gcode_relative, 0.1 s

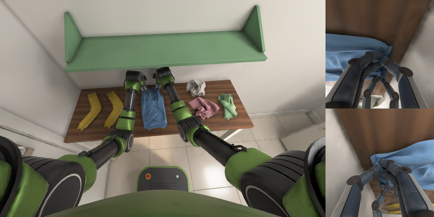R 721 47 831, 7 21 -98, -100 -4 -8, 0, tips 0 -4 145, 12 6 148, -12 3 147. L 700 127 831, 11 -20 -97, 99 13 8, 0, tips 0 5 145, 12 -5 147, -12 1 145. Base. Camera 103 1 1531, 52 0 -85, 0 -100 0

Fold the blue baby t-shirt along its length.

T1 G91 G1 X-0.5 Y0.5 Z-0.1
T2 G91 G1 X0.0 Y0.0 Z0.0 A0.0 B0.0 C0.0 S0.2
